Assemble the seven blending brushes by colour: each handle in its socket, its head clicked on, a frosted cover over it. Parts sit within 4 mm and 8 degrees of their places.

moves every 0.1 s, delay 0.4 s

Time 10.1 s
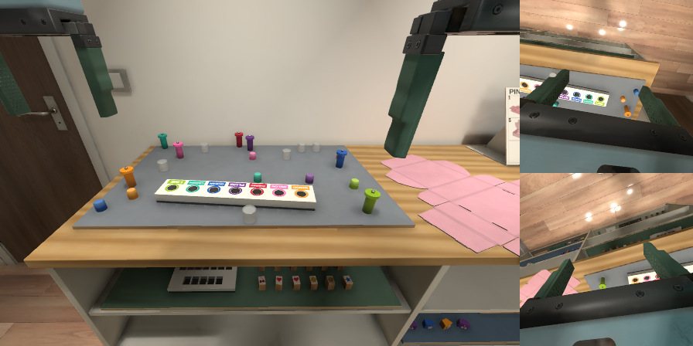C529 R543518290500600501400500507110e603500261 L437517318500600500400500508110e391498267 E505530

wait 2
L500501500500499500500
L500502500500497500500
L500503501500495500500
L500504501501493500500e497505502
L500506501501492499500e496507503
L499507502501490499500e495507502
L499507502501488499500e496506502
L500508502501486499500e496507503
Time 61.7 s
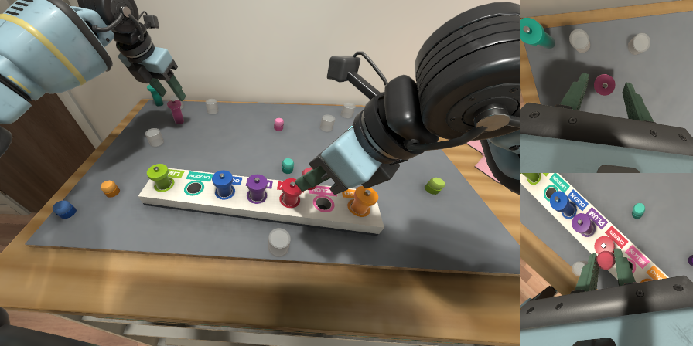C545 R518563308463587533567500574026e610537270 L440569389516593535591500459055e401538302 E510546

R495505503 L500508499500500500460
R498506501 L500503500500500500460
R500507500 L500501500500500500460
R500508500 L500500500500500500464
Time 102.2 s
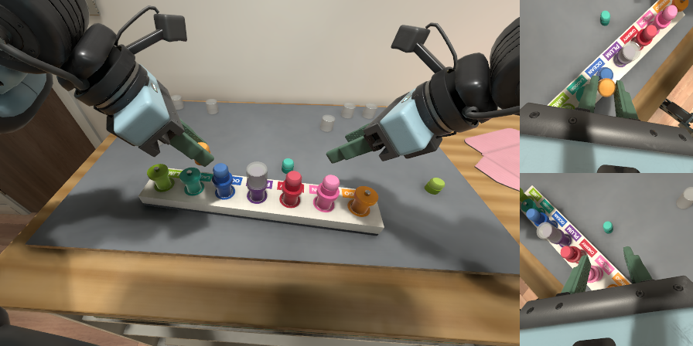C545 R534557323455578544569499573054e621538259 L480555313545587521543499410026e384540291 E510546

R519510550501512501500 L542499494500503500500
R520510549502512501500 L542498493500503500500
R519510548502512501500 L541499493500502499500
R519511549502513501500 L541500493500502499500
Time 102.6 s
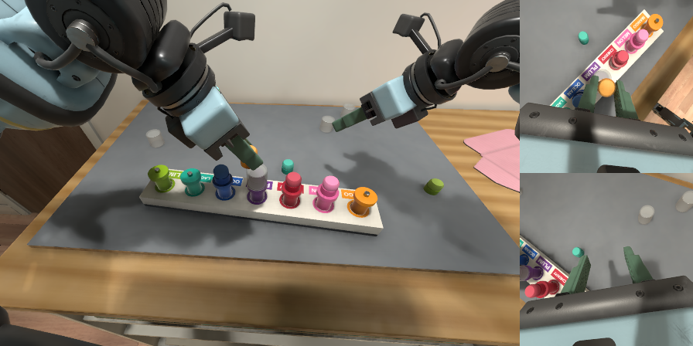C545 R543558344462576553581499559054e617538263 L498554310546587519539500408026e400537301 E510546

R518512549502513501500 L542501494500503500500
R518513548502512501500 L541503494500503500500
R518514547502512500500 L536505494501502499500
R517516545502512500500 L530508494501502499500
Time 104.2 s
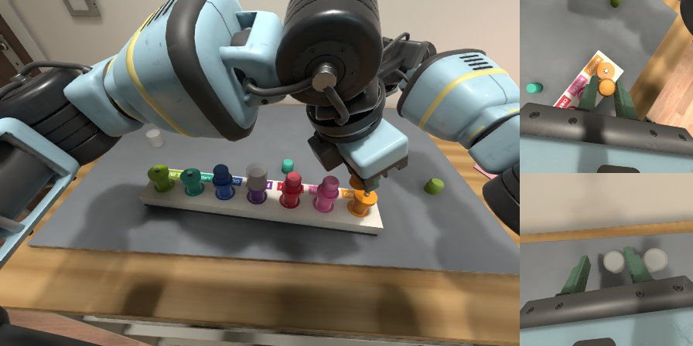C545 R565575400490571570599500514054e579543285 L537559304547587516531500405026e439535308 E510546

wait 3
R503503501 L506501502
R505505502 L513502504
R505509502 L516502505
R503513502 L515502506
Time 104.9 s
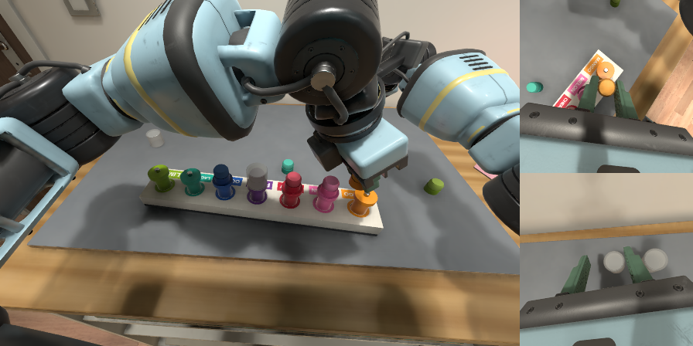C545 R565575400490571570599500514054e579543285 L537558304547587516531500405026e439535308 E510546

R502516501 L511505504
R501516500 L507510502
R501513500 L504514501
R500510500500500500479 L501516500
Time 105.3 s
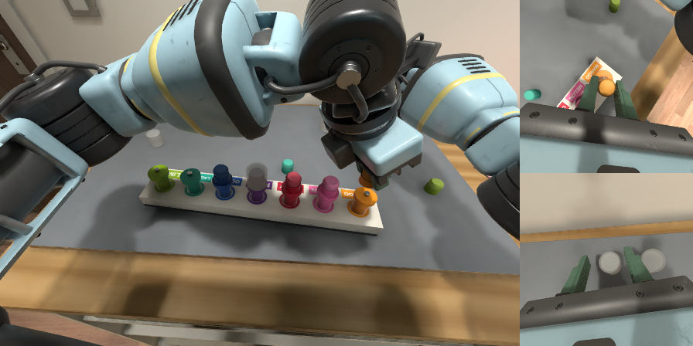C545 R566578400490571570599500514054e578544285 L542559305547587515531500405026e443535308 E510546

R500505500 L499514500
L499511500
L500509500e497503501
L500509500e497502501
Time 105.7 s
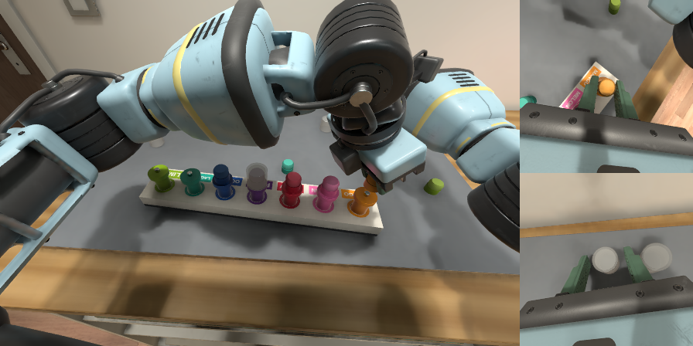C545 R567584400490571570599500514054e577547285 L545564306547587516531500405026e446537308 E510546

L500512500
L500514500
L500518500
L500521500
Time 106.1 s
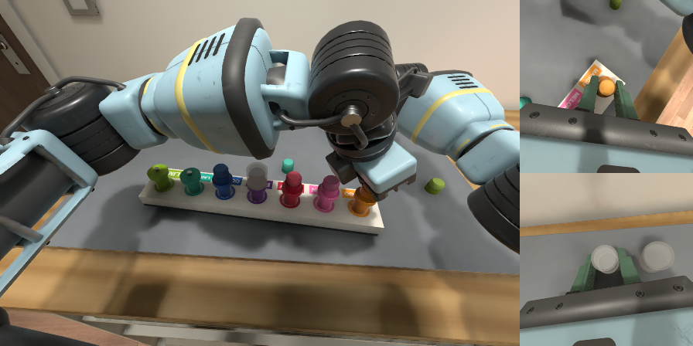C545 R567584400490571570599500514035e577547285 L545567306548586516531500405026e445539308 E510546

L500521500
L500523500
hold
L500523500
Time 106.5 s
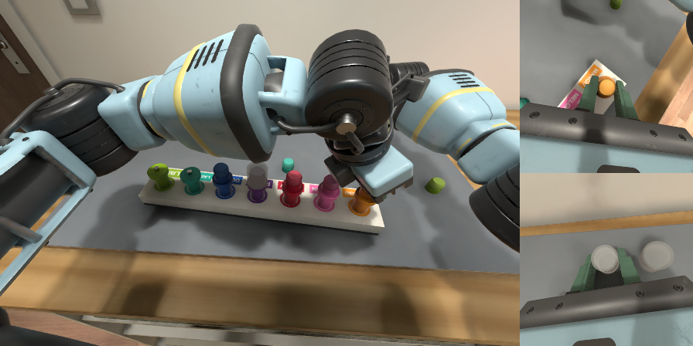C545 R567584400490570570599500514035e578547285 L545568306549585517531501405026e444540308 E510546

hold
hold
hold
hold
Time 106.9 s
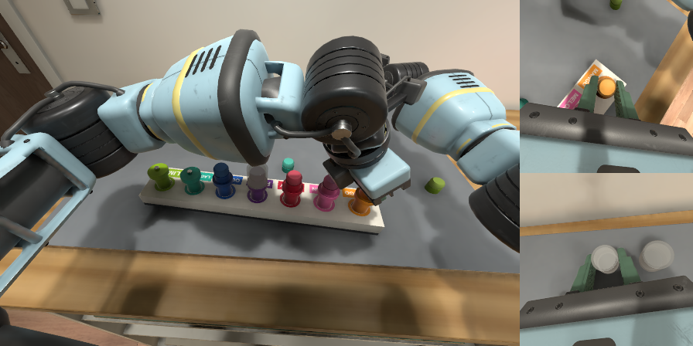C545 R567584400490570570599500514035e578547285 L545569306550585517531501405026e444540308 E510546

R501502503
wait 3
L500512500
L500505500
L500499500
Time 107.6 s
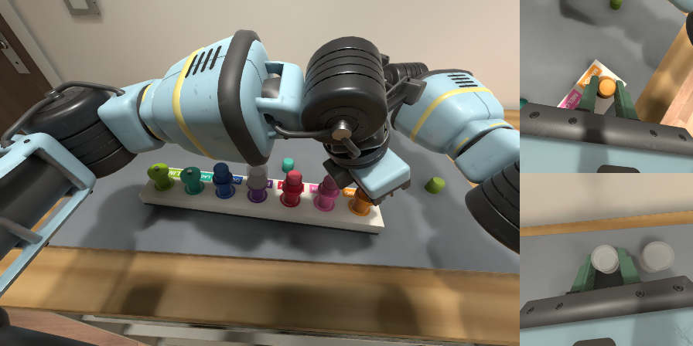C545 R567584401490570570599500514035e577547286 L545569306550585517531501405026e444540308 E510546

L499495500
hold
R500499499
R499493497500498500500 L500503499
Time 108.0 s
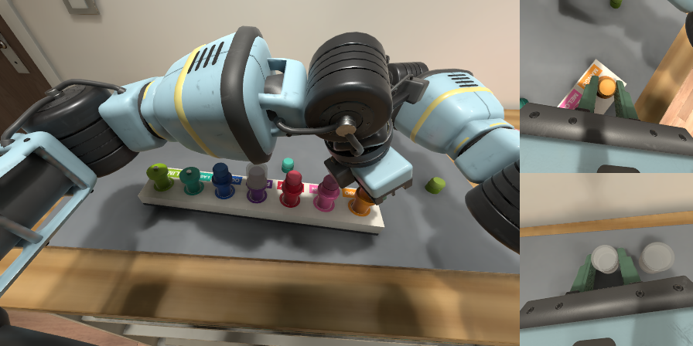C545 R567584401490571570599500514035e576547285 L545569306548586516531500405026e444539308 E510546

R499486494500496500500 L500506499499500500514
R499482486500495500500 L500505499
R497482477500494500500 L500502500
R497483472500492500500e542497483
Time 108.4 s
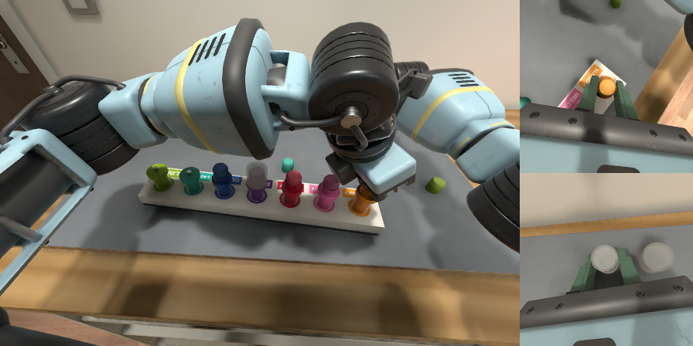C545 R567584400490571570599500515035e577547285 L545567306548586516531500405026e445539308 E510546

R496484464500490500500e544494480
R494483457500489500500e546497473 L500500500
R493485451500488500500 L499493500500501500500
R493486450500488500500 L497484501500502500500
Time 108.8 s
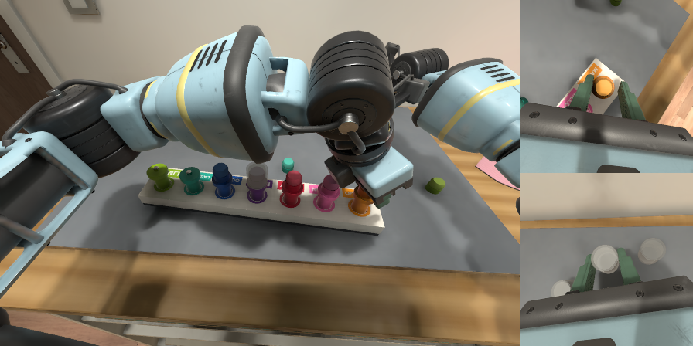C545 R566576393484571569597500523035e589546281 L545569306548587515531500405040e445540308 E510546

R493487450500488500500 L490474508500504500500
R493487450500488500500 L482468516500506500505
R493488450499487500500 L475478526500507500500
R492489450499487501500 L470494534500507501500
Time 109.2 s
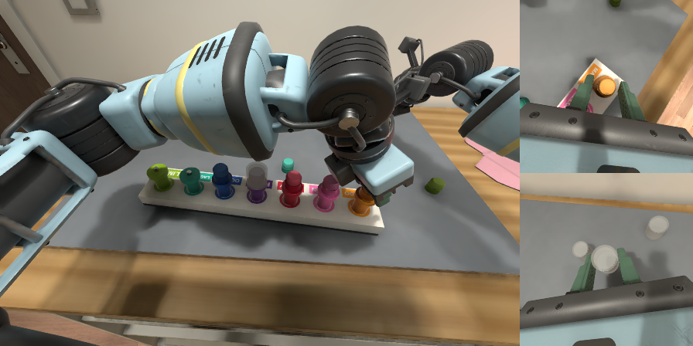C545 R563570374473570566592499538035e608545271 L545567306548587515530500405040e444539308 E510546

R492490450499488501500e523496471 L468508539500507501500
R493490449500488500500 L469515538500507500500
R493489449500487500500 L470521537500506500500
R492490449500487500500 L472525534500506500500
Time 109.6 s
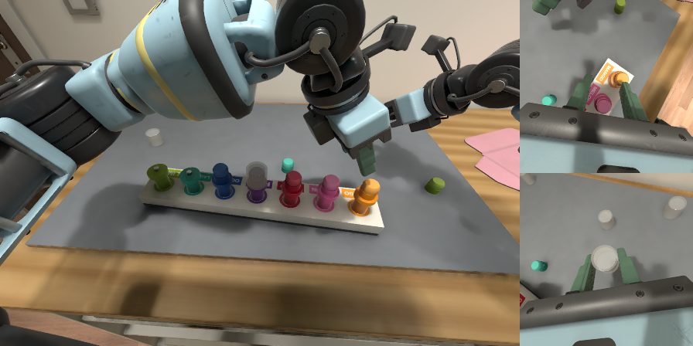C545 R560565352462571560584499554035e621545259 L536557315549587511521500402045e438535308 E510546

R493491449499488500500 L478530527500506500500
R493491449499488500500 L485533519500506500500
R493492453500488501500e512494473 L492527510500504500500
R494495458500489501500e510495475 L497518504500502500500
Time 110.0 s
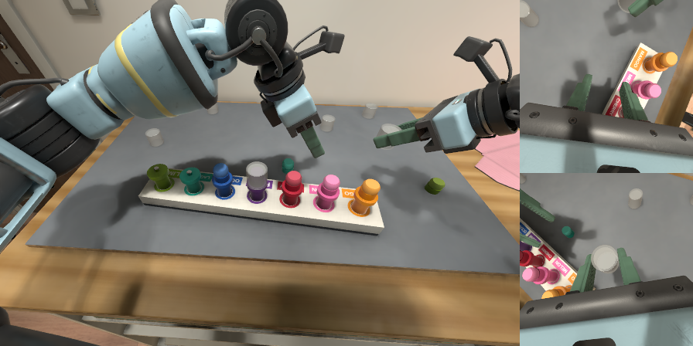C545 R556560327451571551572499569035e632543244 L521566332550587505510500401045e425543308 E510546

R496498470500492500500 L500509501
R497502482499495500500 L500503500
R499502492
hold
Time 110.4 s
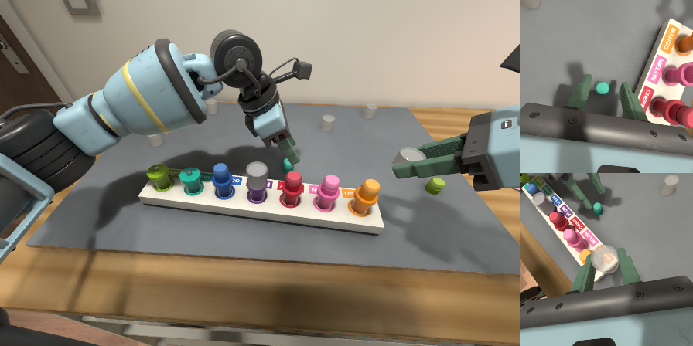C545 R554558309444570544561499579035e636542235 L517576338550586502504499400045e422549307 E510546

hold
hold
hold
hold
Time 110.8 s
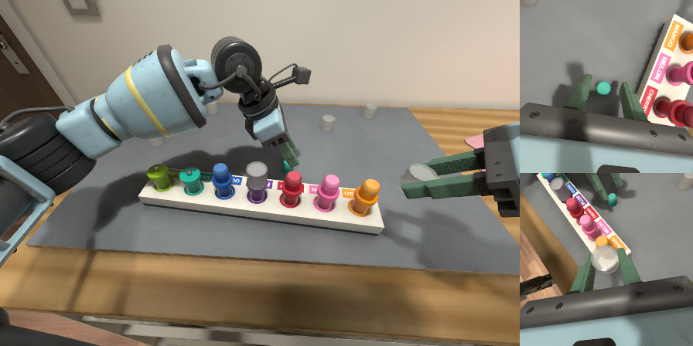C545 R553558302442571540556500583035e638542230 L517578338550587502504500400045e421550307 E510546

R499499499
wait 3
R492501504 L499507501
R483501508 L497513501500501500500
R478502511 L497518501
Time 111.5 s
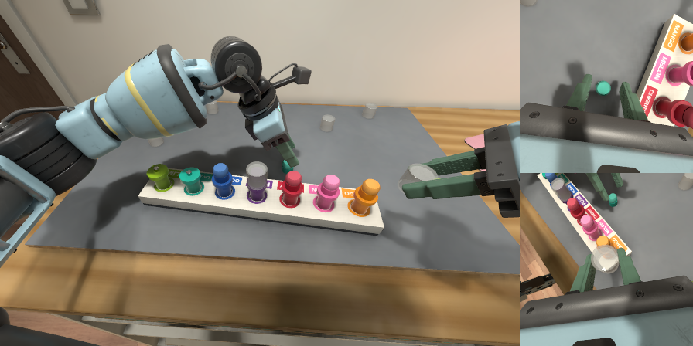C545 R553558302442571540556500583035e638542230 L517578338550587502504500400045e421550307 E510546

R479502512 L499517500
R485504508 L500513500
R491506504 L500508500500500500460
R496509502 L500504500501500500460
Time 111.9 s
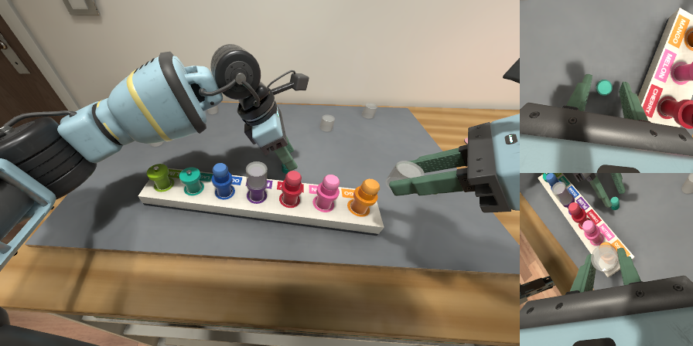C545 R548558304441571539556500583035e637542234 L516581338550587501503500400045e421552307 E510546

R499511501 L500502500501500500462
R501513500
R501513500
R500513500
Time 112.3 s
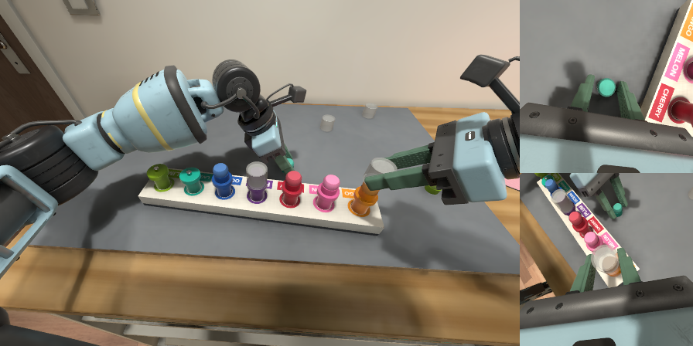C545 R542561307442571539556500583035e633543241 L516586338550587501503500400026e420555306 E510546

R500512500
R500509500
R500505501
hold
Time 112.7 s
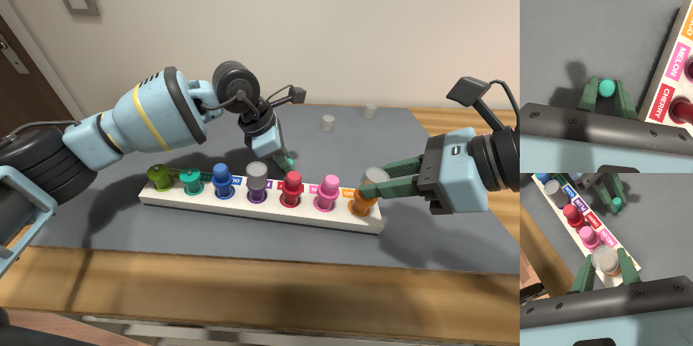C545 R542566307441571540556500583035e634545241 L516586338550587502503500400026e420555306 E510546

hold
hold
R500502500500500500513
hold
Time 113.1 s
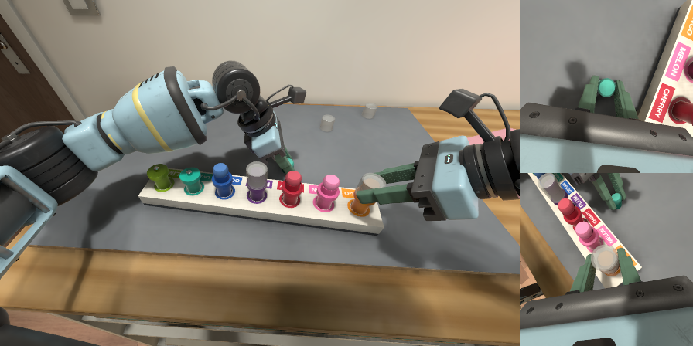C545 R542568307441571540556500583035e634547240 L516586338550586502503500400026e420555306 E510546

hold
hold
R500497500 L500497500500499500500
R501490500499502499500 L500489500
R502480506498506499500 L499476500500498500500
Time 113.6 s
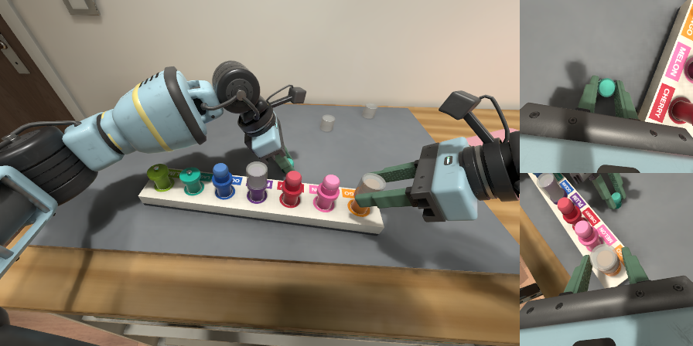C545 R542569307441571540556500583048e634547240 L516586338550586502503500400026e420555306 E510546

R503472516497510499500e492483516 L497463499500497500500
R503473528496512498506e488481523 L494456498500496500500
R502483539496513497500e483485529 L489453496500496500500
R502495546497513497500e480490530 L482456493500496500500
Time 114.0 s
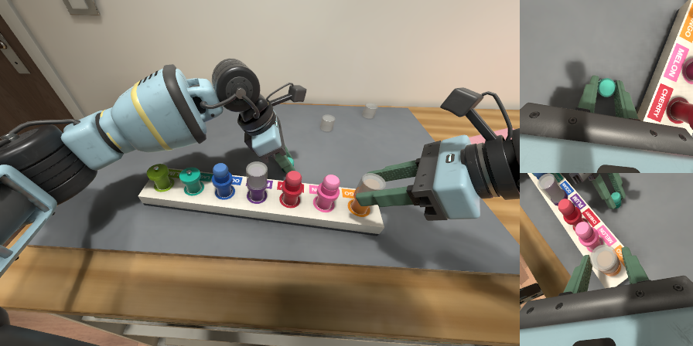C545 R543566307443571541558500582048e633545241 L516583338550586502504500400026e420552306 E510546

R501502548497513498500 L474462489499496500500
R501505548497513498500 L466469486499495500500
R501508548496514498500 L460478484500495500500
R500509547496514498500 L457486482500496501500e459493485
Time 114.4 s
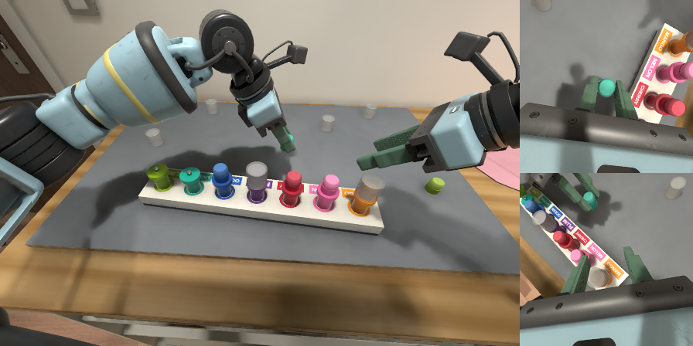C545 R544557318452575545570502571054e629539250 L513567337550587505509500400026e419545307 E510546

R500511547497513497500 L456492481500496501500
R501512547497513497500 L455496481500496500500
R501514546497513498500 L454500482499496500500
R500515546497513498500 L454504482499496500500
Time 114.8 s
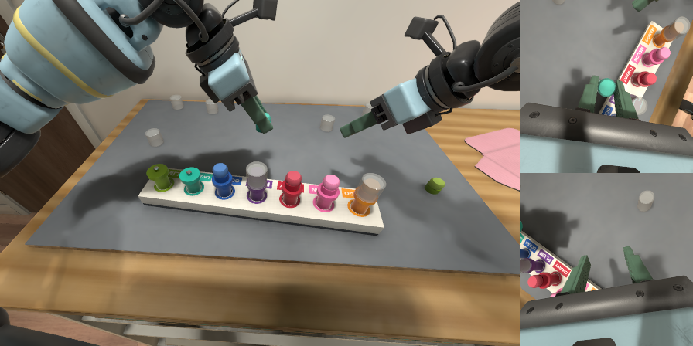C545 R545559339463579550583503556054e618537262 L499553331549586509517500401026e407539304 E510546

R501516545497514497500 L456510482499496500500
R501518542497513497500 L461516484500496500500
R500521537497512498500 L470524488500496501500
R501521527498509498500 L482525492500497501500
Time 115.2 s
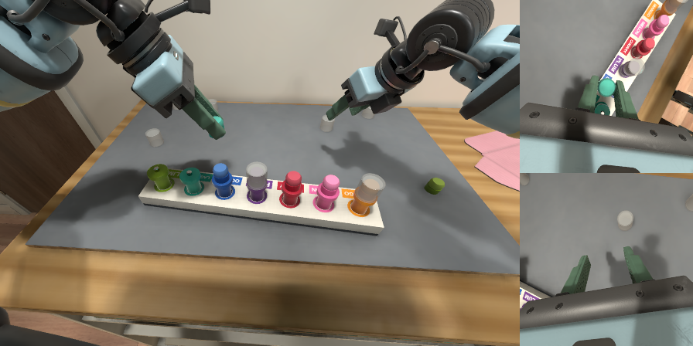C545 R545564362478583551593503537054e600536276 L477551322549587512524500403026e384540291 E510546

R501518515499506499500 L492520497499498500500
R501512506499504499500 L498512499
L500505500500500500500
hold
